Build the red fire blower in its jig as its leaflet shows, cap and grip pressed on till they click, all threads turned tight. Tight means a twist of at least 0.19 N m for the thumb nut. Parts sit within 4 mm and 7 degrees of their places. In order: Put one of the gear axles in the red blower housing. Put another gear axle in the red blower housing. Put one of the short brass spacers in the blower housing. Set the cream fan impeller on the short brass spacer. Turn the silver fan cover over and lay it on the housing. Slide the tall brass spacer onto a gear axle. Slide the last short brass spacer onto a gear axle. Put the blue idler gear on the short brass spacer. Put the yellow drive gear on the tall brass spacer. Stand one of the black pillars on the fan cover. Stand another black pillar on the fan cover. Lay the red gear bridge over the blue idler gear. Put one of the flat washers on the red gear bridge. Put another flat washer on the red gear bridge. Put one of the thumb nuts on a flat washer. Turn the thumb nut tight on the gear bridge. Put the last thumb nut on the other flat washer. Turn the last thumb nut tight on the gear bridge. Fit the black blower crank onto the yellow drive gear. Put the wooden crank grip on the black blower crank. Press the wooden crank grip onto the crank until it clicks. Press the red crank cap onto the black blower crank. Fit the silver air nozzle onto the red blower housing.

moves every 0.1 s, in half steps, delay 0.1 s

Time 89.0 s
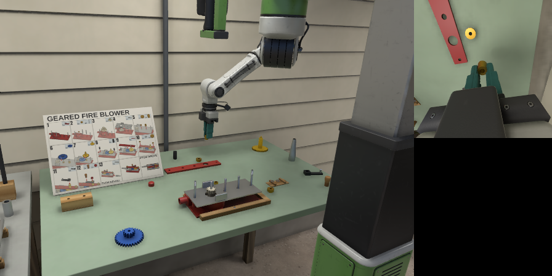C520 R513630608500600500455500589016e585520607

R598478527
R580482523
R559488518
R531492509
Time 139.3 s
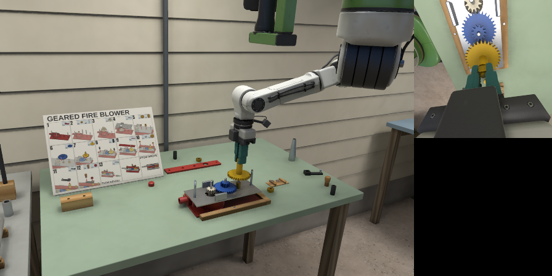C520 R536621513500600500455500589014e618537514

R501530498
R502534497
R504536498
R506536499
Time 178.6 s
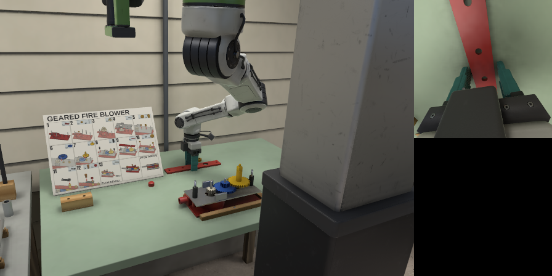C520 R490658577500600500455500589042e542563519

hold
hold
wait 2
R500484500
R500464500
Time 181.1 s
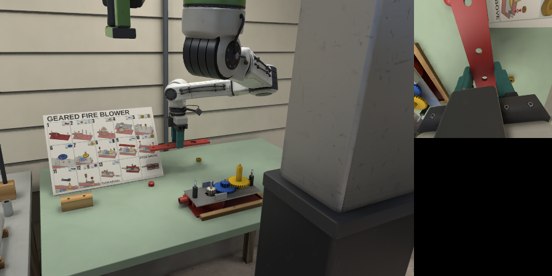C520 R477625560500600500455500589042e553549520

B480479499
B476475499
B472472500
B469468500
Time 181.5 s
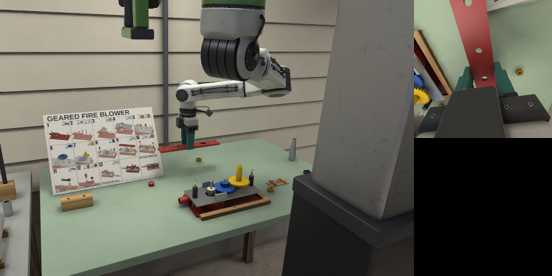C520 R492625555500600500455500589042e567549516

B467465499
B465464499
B464463499
B464463500
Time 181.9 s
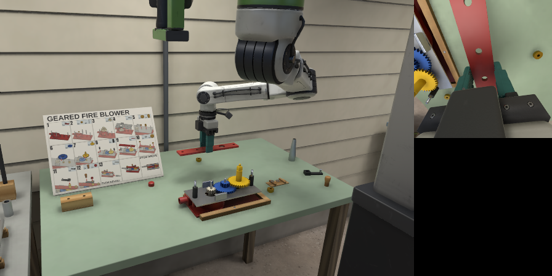C520 R514625548500600500455500589042e588549509

B464463500
B465465499
B468467499
B471470499
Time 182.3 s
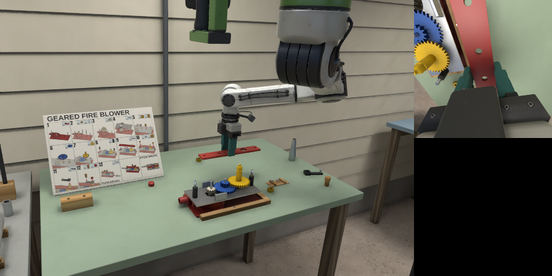C520 R532625542500600500455500589042e609549502

B475474500
B479478500
B483483500
B488488499
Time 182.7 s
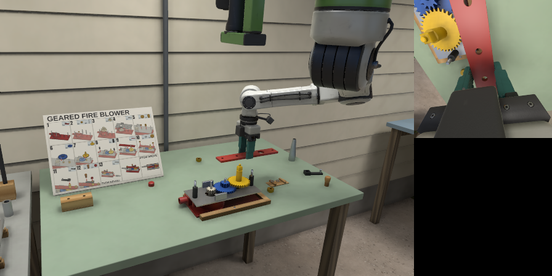C520 R547625537500600500455500589042e622549498

B494493499
hold
hold
hold
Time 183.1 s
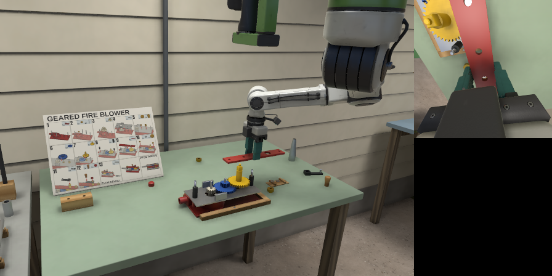C520 R550625536500600500455500590042e625549497

hold
R490480490
R477462475
R454458452
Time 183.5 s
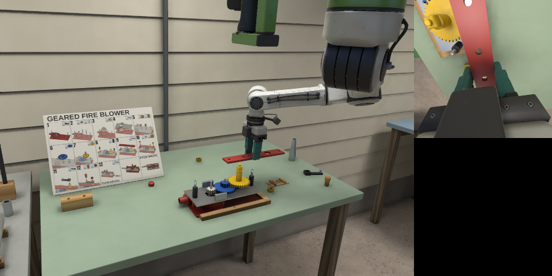C520 R548622534500600500456500590042e624548497

R434470432
R422484421
R421492419e451512521
R422498421e444514520
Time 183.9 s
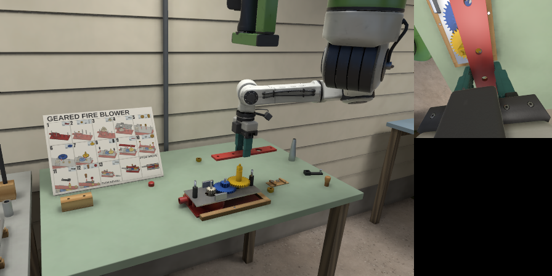C520 R535618521500600500456500590042e617549501

R425500423500498500500e441518518
R440510440e452522511
R462518458e466520505
R483514482
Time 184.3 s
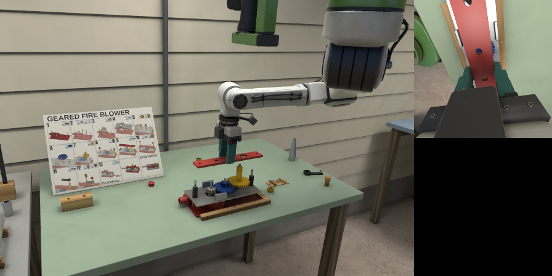C520 R521619507500600500455500589042e606553504

R495504494
hold
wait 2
R500500500
R499506502
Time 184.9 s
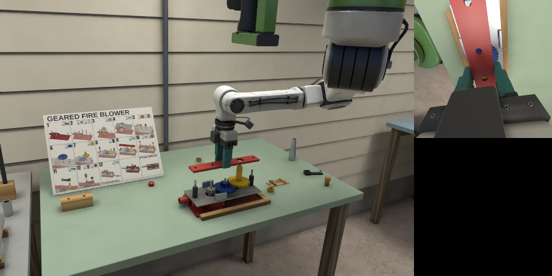C520 R520621505500600500455500589042e606554503

R499510502
R502510501
R501508498
R500508500
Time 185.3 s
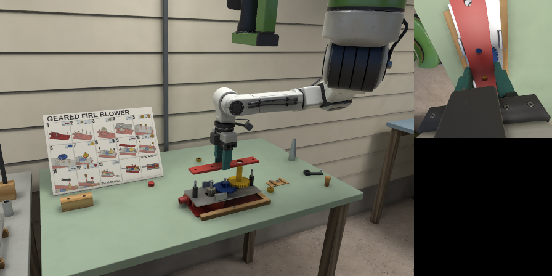C520 R520623506500600500455500589042e605555503

R500506500
R500506500
R501506498
R500508500
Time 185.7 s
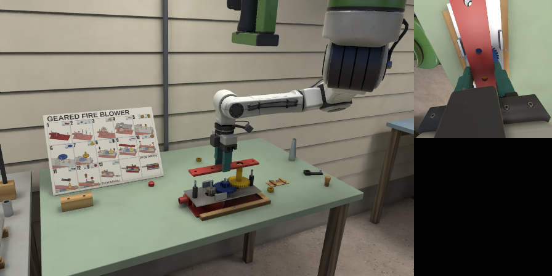C520 R520625506500600500455500589042e605556503

R500508500
R500508500
R501510498
R501510498
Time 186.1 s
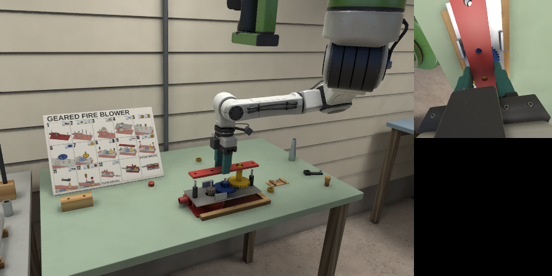C520 R520627506500600500455500589042e605557502

R500508500
R500506500
R500506500
hold
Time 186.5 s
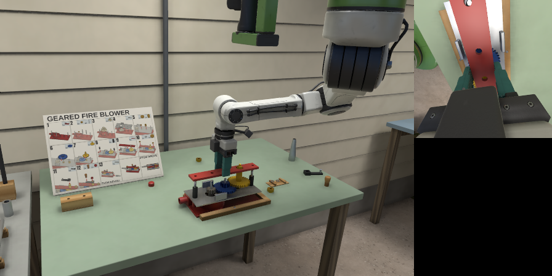C520 R520629505500600500455500589042e605558502

R500502500
R500506500
R500508500
R500508500
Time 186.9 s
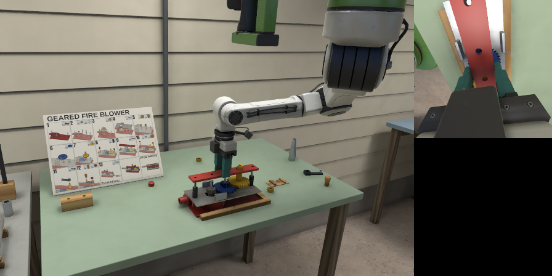C520 R520630506500600500455500589042e605559501

R498508499
R500510497
R501508498
R502508501
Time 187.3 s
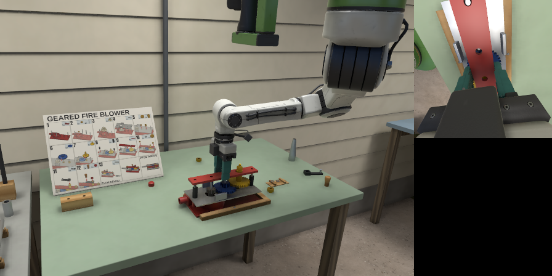C520 R520633505500600500455500589042e605560501

R500508500
R500508500
R500508500
R500508500
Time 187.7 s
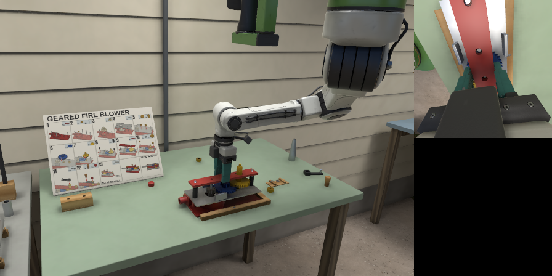C520 R520635505500600500455500589042e604561501

R500510500
R500510500
R501506498
hold
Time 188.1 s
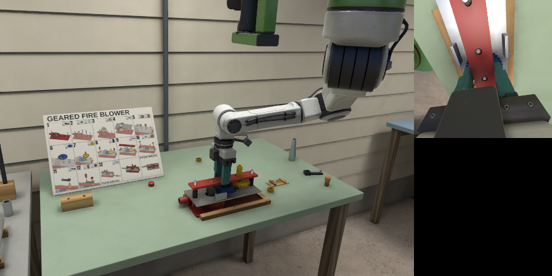C520 R520637506500600500455500589042e604563500

R500498500
hold
hold
R501500498500500500510
R501500498500500500507
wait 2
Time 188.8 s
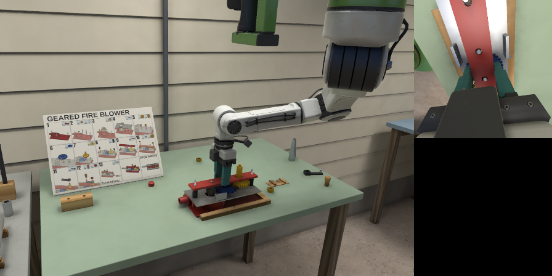C520 R520637505500600500455500589043e604563500

hold
hold
hold
hold
R500482500500502500500
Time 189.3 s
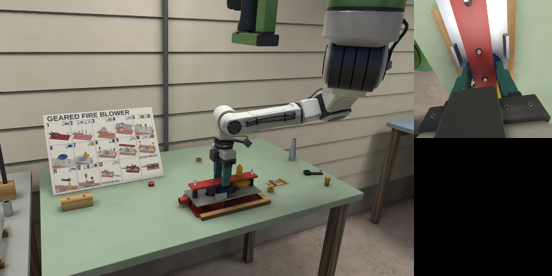C520 R520637505500600500455500589049e604563500

R502462501500506500474
R505440504500516500500e510474510
R511426508500528500500e516470509
R525426519500536500500e529472502
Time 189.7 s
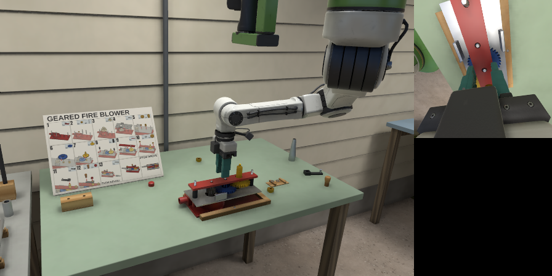C520 R521626506500600501465499594023e606558502

R541436529497538500500e542476494
R554458538497538500500e550482488
R563480546500538500500
R568498549501538498500
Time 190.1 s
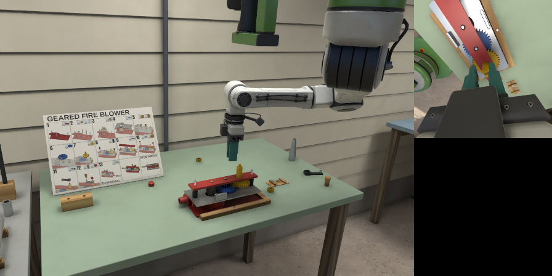C520 R533617515499600500496500600023e616554499

R570510551500536500500
R568516549500536500500
R568518549500536500500
R566520548500538500500
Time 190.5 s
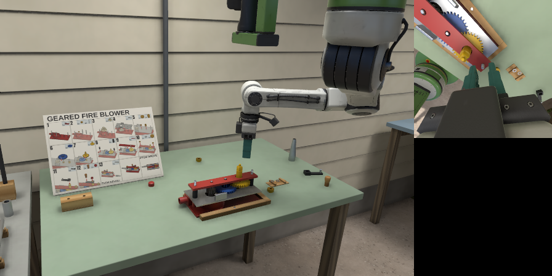C520 R548620526499600500522500597023e626556493

R568520549500538500500e530504477
R566522548501536498500e527502481
R566524548501536498500
R563530546500536500500
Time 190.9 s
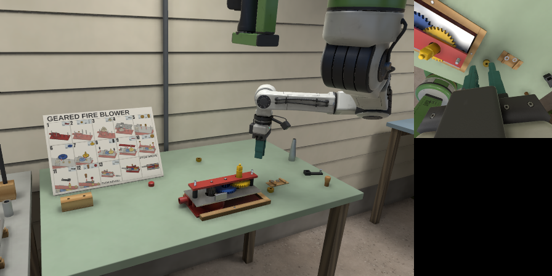C520 R562625536500600500548500588023e632558488

R560538543500538500500
R552552537500538500500
R543562533500536500500
R532574524501536498500e487534488
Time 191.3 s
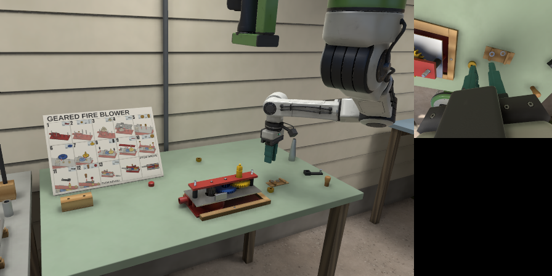C520 R571635543499600499567501574023e632564484

R519576515501536498500e481536488
R508566506500530500500e481534488
R504548501500520500500
R501526498501510498500
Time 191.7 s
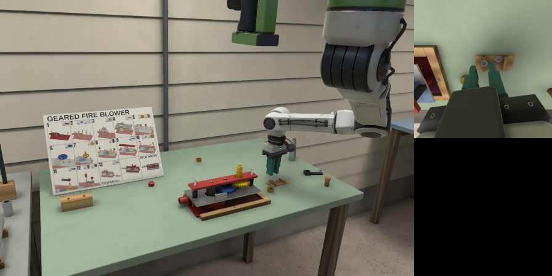C520 R574649545500600499582500557023e629571482

hold
hold
hold
R503506500500500500511
R505514496
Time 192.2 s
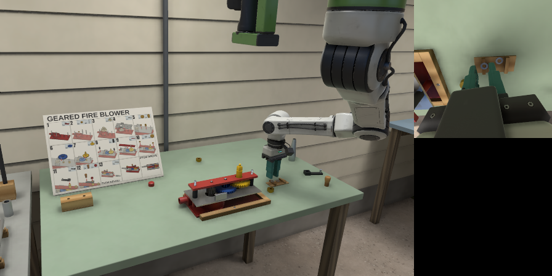C520 R574650545500600500582500557023e628571482

R504520498
R503518500
R500516500
R500512500
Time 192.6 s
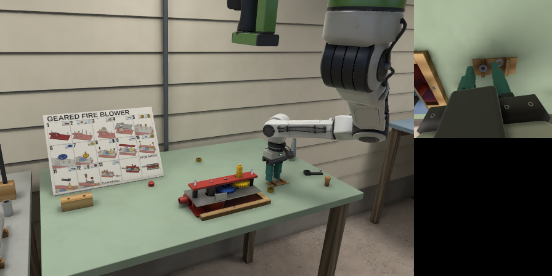C520 R575654545500600500582500557034e627573481

hold
hold
hold
R500500500502500501479
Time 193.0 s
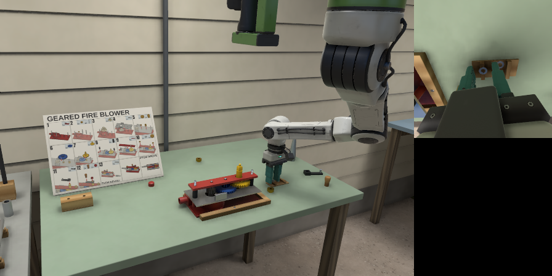C520 R575655545500600500582500557034e627574481

hold
hold
hold
hold
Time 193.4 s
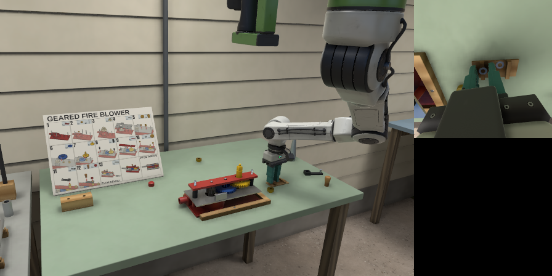C520 R575655545500600501582500557015e627574481

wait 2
R498498499500500500497
hold
R500500500
hold
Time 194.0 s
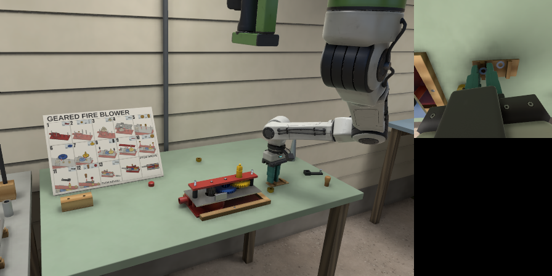C520 R575655545500600501582500557015e627574481

hold
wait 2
R501482498
R501462498
R498430499e521470509
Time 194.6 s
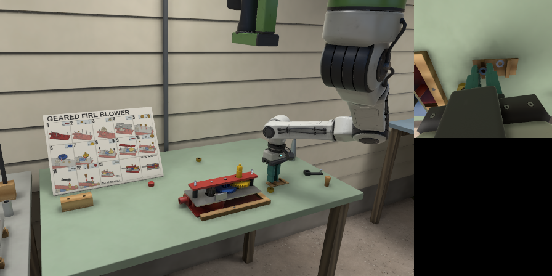C520 R575651545500600501582500557015e629573481

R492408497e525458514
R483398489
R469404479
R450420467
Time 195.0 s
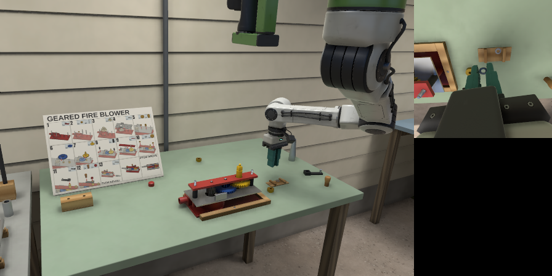C520 R570630542500600501582500557015e633565483

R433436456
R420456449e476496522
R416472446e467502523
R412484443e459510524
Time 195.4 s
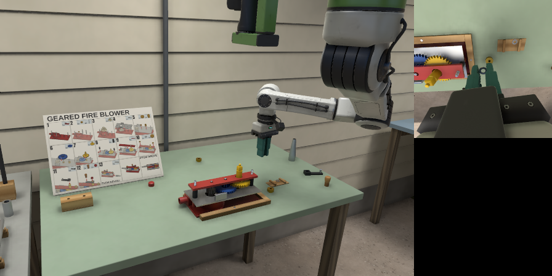C520 R555621532500600501582500557012e629564487

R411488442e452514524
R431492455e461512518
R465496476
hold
